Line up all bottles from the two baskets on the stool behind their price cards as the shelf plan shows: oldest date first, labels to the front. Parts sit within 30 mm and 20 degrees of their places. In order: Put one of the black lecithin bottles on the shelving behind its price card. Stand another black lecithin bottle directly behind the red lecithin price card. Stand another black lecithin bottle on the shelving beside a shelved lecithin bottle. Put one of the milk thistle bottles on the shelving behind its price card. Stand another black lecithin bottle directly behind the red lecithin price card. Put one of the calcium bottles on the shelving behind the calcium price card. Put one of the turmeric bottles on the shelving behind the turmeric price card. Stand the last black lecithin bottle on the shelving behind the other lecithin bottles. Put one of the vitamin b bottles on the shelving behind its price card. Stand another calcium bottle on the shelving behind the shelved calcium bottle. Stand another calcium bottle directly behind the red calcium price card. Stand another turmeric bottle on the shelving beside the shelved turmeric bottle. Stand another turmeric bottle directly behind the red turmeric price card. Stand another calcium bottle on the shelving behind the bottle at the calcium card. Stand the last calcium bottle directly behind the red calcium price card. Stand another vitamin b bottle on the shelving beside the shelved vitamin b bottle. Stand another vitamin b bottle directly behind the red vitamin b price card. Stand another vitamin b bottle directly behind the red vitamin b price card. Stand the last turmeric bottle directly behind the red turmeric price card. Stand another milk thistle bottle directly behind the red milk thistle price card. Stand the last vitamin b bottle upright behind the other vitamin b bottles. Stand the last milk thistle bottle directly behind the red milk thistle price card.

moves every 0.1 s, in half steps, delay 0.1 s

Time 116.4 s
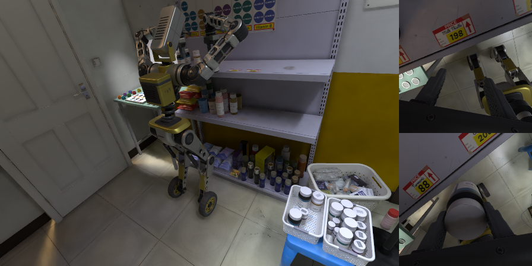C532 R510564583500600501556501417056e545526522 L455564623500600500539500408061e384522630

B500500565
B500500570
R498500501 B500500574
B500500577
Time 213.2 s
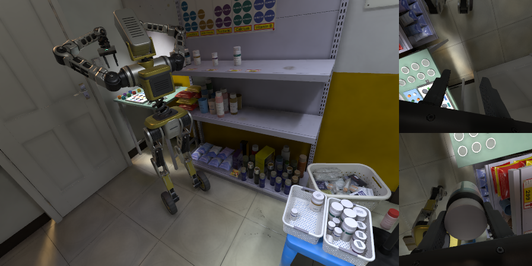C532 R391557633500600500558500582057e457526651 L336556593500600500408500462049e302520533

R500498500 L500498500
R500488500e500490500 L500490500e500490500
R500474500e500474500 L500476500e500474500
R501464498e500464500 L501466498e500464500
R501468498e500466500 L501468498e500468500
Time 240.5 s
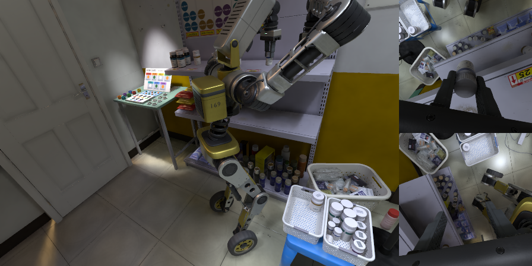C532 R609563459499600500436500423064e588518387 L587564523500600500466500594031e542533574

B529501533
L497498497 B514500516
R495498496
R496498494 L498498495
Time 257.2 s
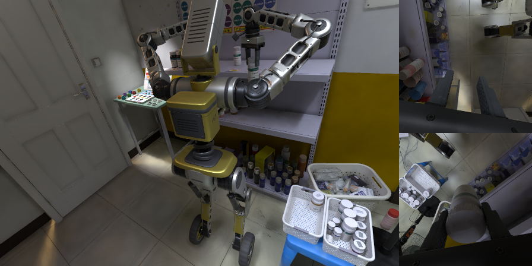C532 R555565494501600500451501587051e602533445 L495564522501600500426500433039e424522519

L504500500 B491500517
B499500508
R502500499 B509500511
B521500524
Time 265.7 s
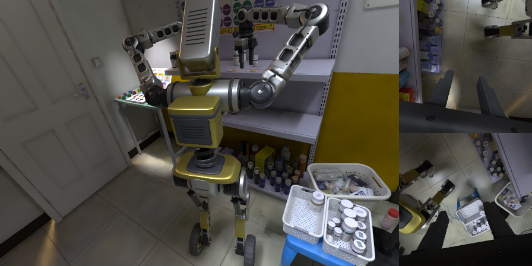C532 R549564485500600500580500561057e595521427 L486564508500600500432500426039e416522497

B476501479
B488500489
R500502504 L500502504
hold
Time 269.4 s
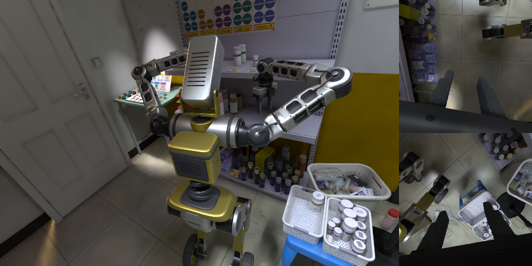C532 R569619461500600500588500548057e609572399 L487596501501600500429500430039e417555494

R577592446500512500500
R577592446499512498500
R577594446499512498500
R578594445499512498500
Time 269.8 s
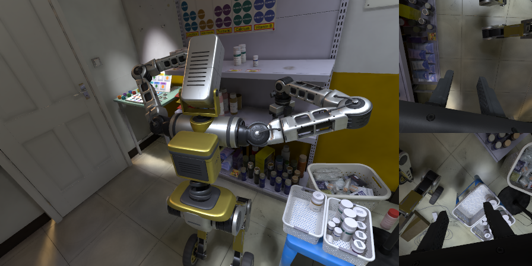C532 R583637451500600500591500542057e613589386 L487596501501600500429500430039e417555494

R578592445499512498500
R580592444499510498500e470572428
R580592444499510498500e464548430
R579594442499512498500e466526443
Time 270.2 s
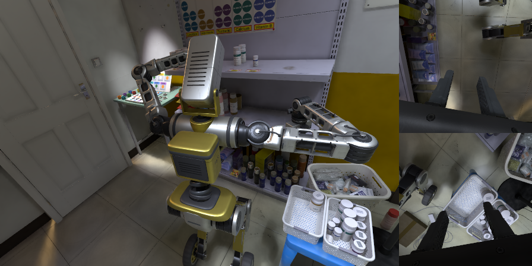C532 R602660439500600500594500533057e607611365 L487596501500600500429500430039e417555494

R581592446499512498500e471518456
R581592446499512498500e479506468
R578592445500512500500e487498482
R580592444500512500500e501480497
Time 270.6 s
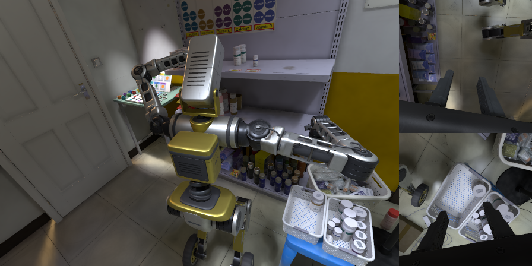C532 R617677429500600500597500526057e603613358 L487596501500600500429500430039e417555494

R581592446501510497500e512470512
R579592447501510497500e521474528
R579592447500512500500e531478545
R579594447500512500500e538490564
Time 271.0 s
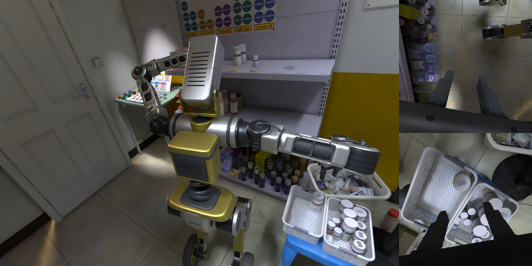C532 R636700415499600500599501517057e607607363 L487596501500600500429500430039e417555494

R578590450501512497500
R570580456501510497500
R559564465501508497500e521532565
R536538482
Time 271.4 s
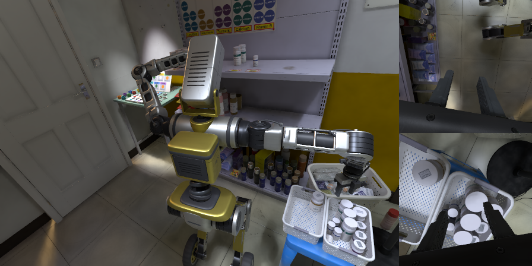C532 R652718405500600500600501509057e613610379 L488596501500600500429500430039e417555494

hold
hold
hold
R500500500
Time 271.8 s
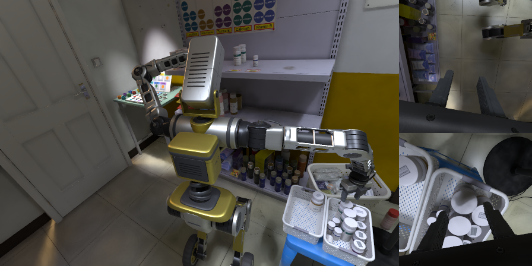C532 R655721403500600500600500508057e613612380 L487596501500600500429500430039e417555494

hold
R497514499
R497540497
R497560499e503548536
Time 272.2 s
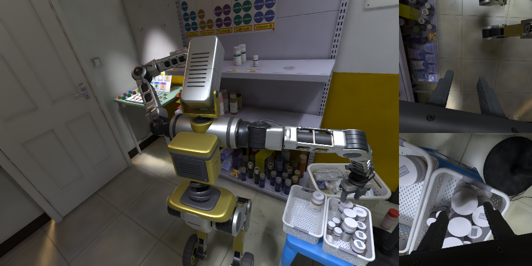C532 R654724403500600500600500508057e613612381 L487596501500600500429500430039e417555494

R499566498
R496560495
R501546502500500500500
R501530502
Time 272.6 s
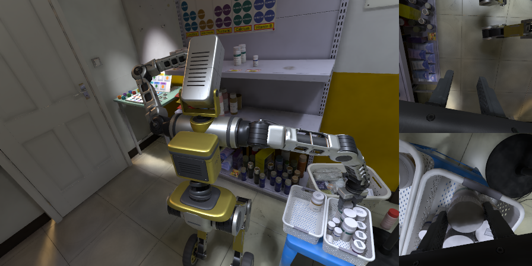C532 R654737403500600500600500508057e612625390 L488596501500600500429500430039e417555494

R500514500
R500502500500500500500
hold
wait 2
R499500498500500500460
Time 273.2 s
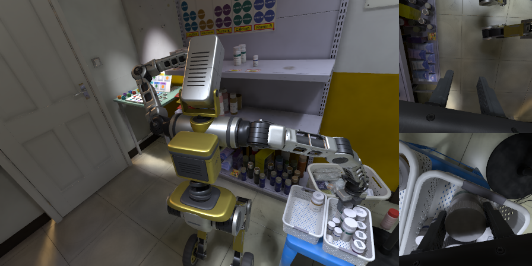C532 R654739403500600500600500507057e612627391 L487596501500600500429500430039e417555494

R499500498500500500460
R500500500500500500460
R500500500500500500490
R500496500500500500490
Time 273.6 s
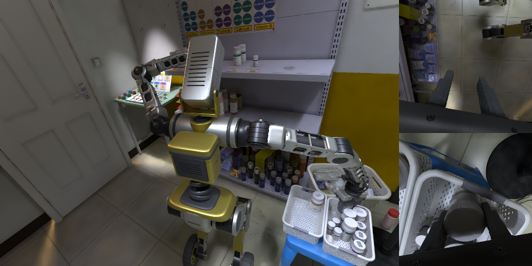C532 R654739403500600500600500507051e612627390 L487596501500600500429500430039e417555494

R501472502500500500490
R503440501
R502406499
R499382498
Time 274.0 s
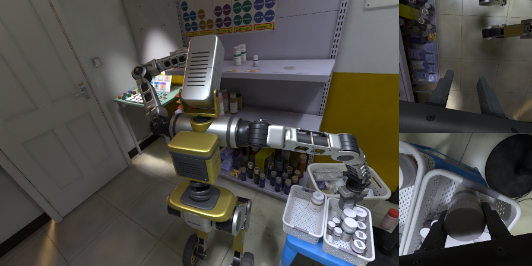C532 R654728403500600500600500508051e613616384 L488596501500600500429500430039e417555494

R497370499
R495368502
R482372514
R466376526
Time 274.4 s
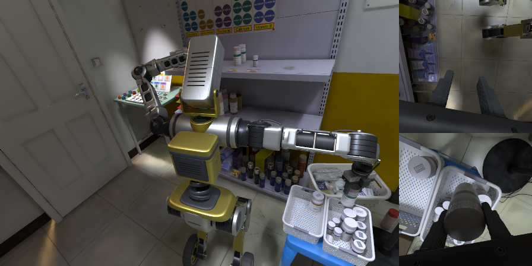C532 R653703403500600500600500507051e610606369 L488596501500600500429500430039e417555494

R449384538
R437392546
R427400552e477492469
R421408558e488502483
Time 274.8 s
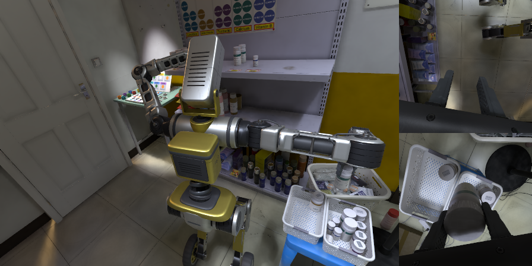C532 R640677413500600500600500507051e602600355 L488596501500600500429500430039e417555494

R416414562
R412418563
R410422564
R409422567
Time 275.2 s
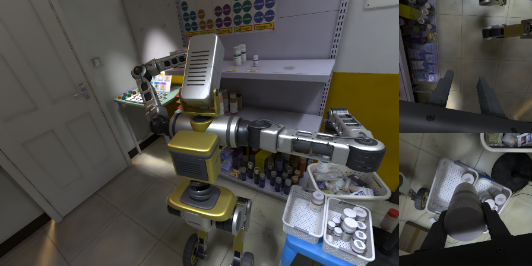C532 R621659425501600500600499507051e602600356 L488596501500600500429500430039e417554494

R409422565
R409422565
R409420565
R407420566
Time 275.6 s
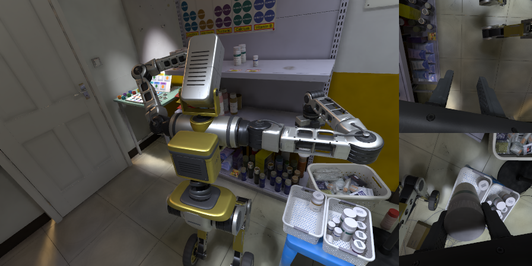C532 R605644437501600500600499507051e607601363 L488596501500600500429500430039e417554494

R409422565
R409422565
R409422565
R409422565e505454634
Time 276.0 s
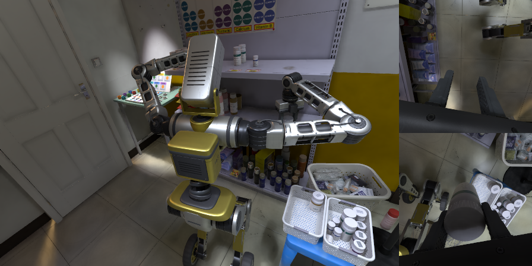C532 R583625452500600500600500507051e616600395 L488596501500600500429500430039e417554494

R410422564e488422615
R410420562e473400596
R410420562e457388581
R414424563e444388567
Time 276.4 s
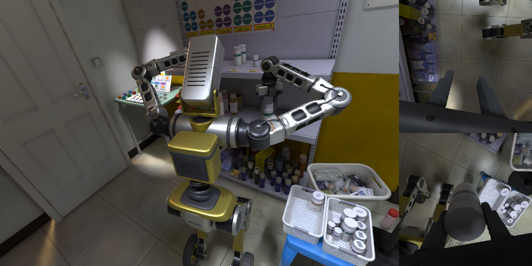C532 R566611463500600499600500507051e613587413 L488596501500600500429500430039e417555494

R422430557e440408557
R435442547e443426543
R462466528e463456521
R487488510
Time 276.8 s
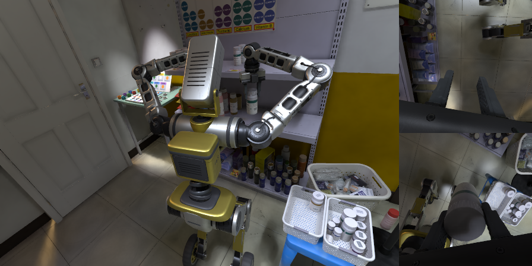C532 R550597474500600499600500507051e600566425 L487596501500600500429500430039e417555494

hold
hold
hold
B501500498
B501500494
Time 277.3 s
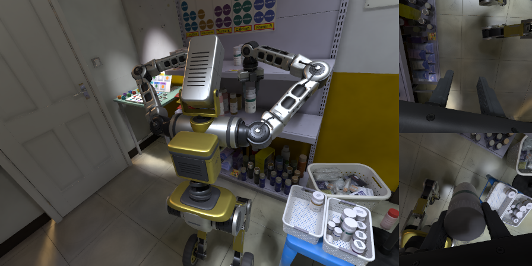C532 R550597474500600500600500507051e598564426 L487596501500600500429500430039e417555494

B500500488
B500500483
B500500479
B501500475
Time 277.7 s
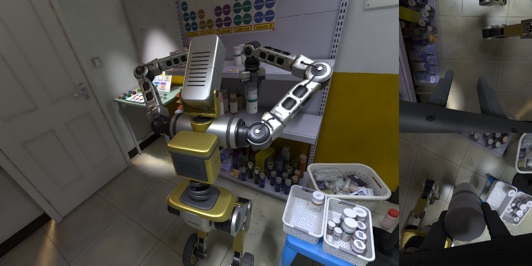C532 R552597472500600500600500504051e599564422 L490596501500600500426500432039e420555496

B501500470
B501500465
B501500461
B501500457
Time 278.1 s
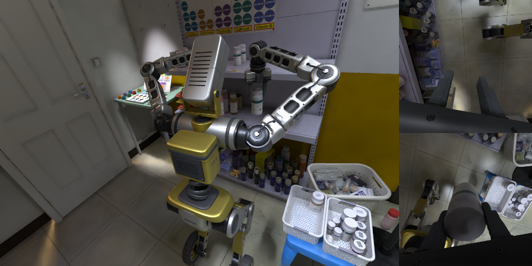C532 R557597467500600500600500496051e600564413 L499596500500600500421500439039e428555502

B501500453
R501498497 L502500499 B501500448
B501500444
B501500441
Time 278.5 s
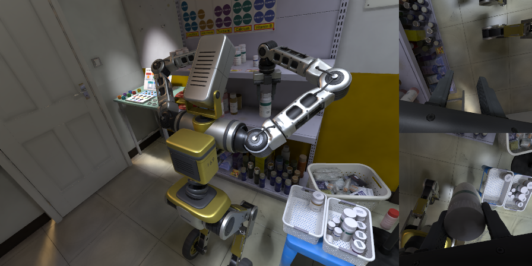C532 R566597455500600500598500480051e599564392 L513596497500600500412500452039e446555511

B501500438
B502500435
B502500431
B502500428
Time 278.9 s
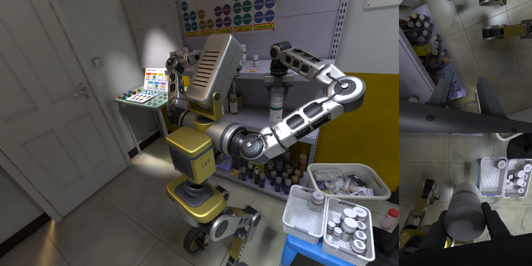C532 R573597439500600500592500462051e594564371 L530596491500600500405500470039e467555518

B501500425
B501500423
B502499421
B502499419
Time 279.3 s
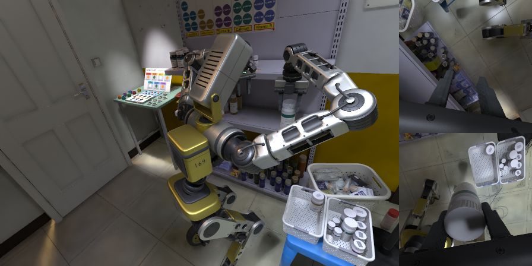C532 R577597422500600500583500444051e586564354 L545596481500600500401500489039e485555520

B502500417
B502500416
L500500500 B502500415
B502500413
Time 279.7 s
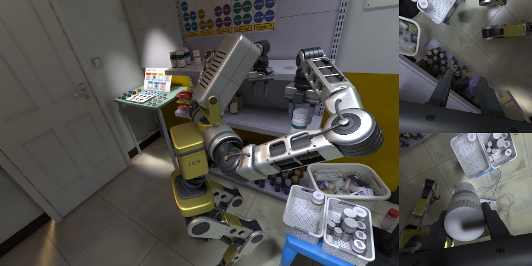C532 R578597399500600500567500426051e569564331 L561596465500600500401500514039e513555517

R500500498500502500500 B502500412
B502500412
R500498500 B502500412
B502500412
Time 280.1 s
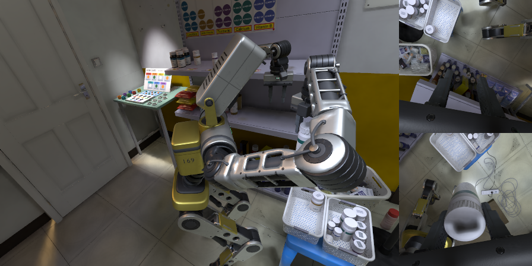C532 R572597373500600500541500409051e540564309 L575596441500600500409500542039e547555503

B502500412
B502500413
B502499414
B502499415
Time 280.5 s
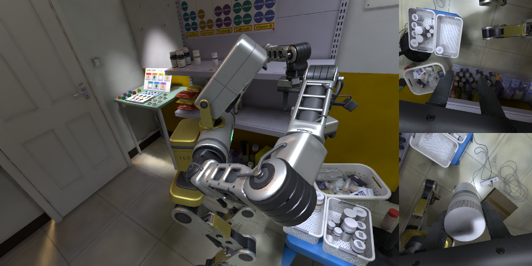C532 R560597353500600500516500401051e513564299 L581596418500600500423500564039e569555485

B502500416
B501500418
B501500419
B502500421
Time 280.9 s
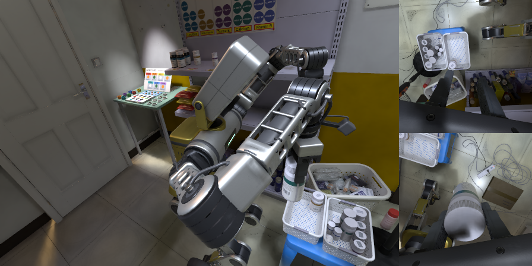C532 R544597337500600500491500400051e485564296 L580596394500600500442500581039e586555462

B502500424
B502500427
B502500429
B501500432
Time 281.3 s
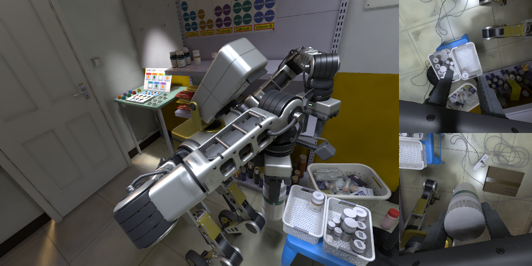C532 R527597326500600500469500405051e461564300 L574596374500600500461500592039e595555439

B501500436
B501500439
B502500442
B501500446
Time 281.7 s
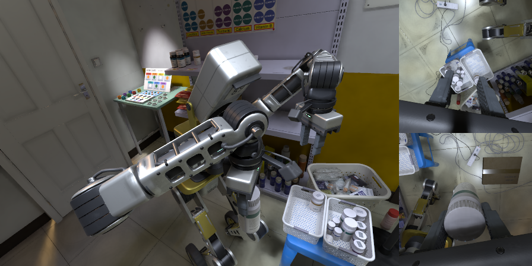C532 R510597320500600500452500412051e441564307 L566596358500600500480500598039e599555419

R502500501 B501500450
B501500454
L502500501 B501500458
L502500501 B501500463
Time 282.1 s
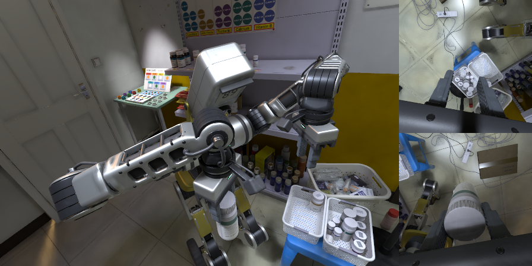C532 R498597318500600500439500421051e428564315 L558596347500600500494500600039e600555404

B501500467
B501500472
B501500476
B500500481
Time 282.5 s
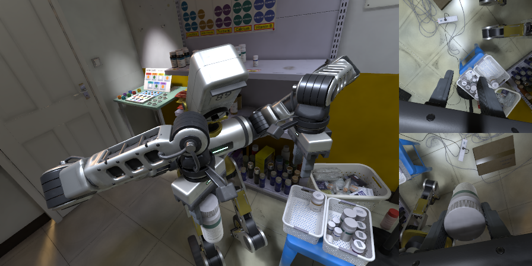C532 R489597318500600500432500427051e420564320 L553596341500600500504500600039e599555394

B500500485
R502498501500498500500 L501500503 B500500490
hold
hold
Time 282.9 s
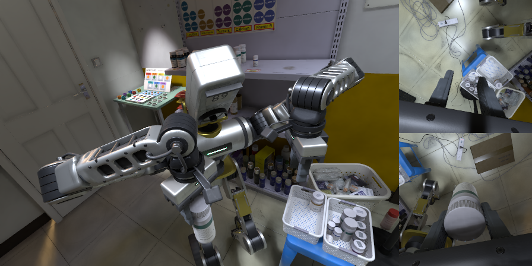C532 R486597318500600500430501429051e417564322 L550596339500600500508500600039e599555391

hold
hold
R500500500500496500500 L504504501500500500515
R500498500500474500500 L522530505500498500500
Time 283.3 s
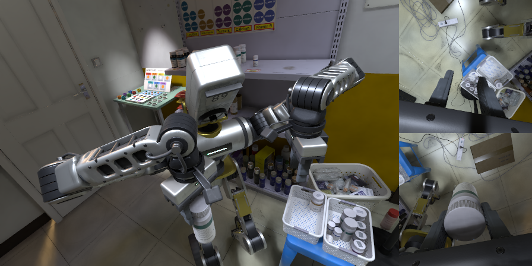C532 R486597318500600500431501428051e417564322 L550597339500600500508500600043e599555391

R500498500500450500500 L543558509500496500500
R502500501500438500500e499498502 L561582512500496500500
R500500500500436500500 L571596513500494500500
R500498500500438500500 L575602515500494500500e551560539
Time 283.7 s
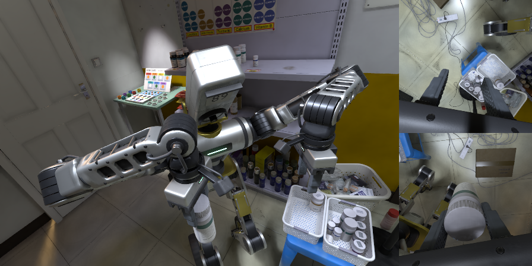C532 R486597318500600501466501406051e417565322 L562613342500600500504500600054e609565396

R501500498500438500500e500500500 L575602515500494500500e546560541
R500500500498436499500e498492506 L575600515500494500500e540564541
R499498502498436499500 L574600517501494498500e535566542
R500498500500436500500e500500500 L575602515501494498500e529564542
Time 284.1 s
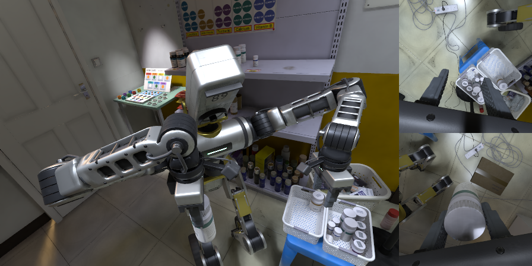C532 R486597318500600500512500401051e417566321 L578635345499600500500500600054e618579406

R500498500500438500500e499496504 L575602515500494500500e524570543
R500498500500438500500 L575600515500494500500e521572542
R500500500500436500500e500500500 L575600515500494500500e515566540
R500500500500436500500e499496504 L575600515499492498500e509554538
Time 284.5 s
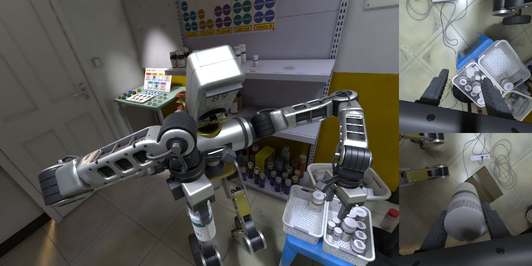C532 R486597318500600501556500417051e418566321 L594657349499600500495499600054e622594415

R499498502500436500500 L575602515499492498500e505548531
R500498500500436500500e500500500 L575602515500494500500
R501500498500442500500e499494504 L577602515500494500500
R500500500500464500500 L577600515498494499500
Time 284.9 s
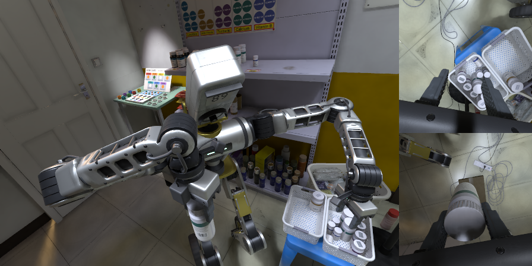C532 R486597318500600501587500451051e418565322 L610679352499600501490499600054e622602420

R499498502498486499500e500500500 L575600515499494498500e502524494
L574600512501494498500
R500498500500500500500 L576600513500494500500
L576600513498494499500e498532466
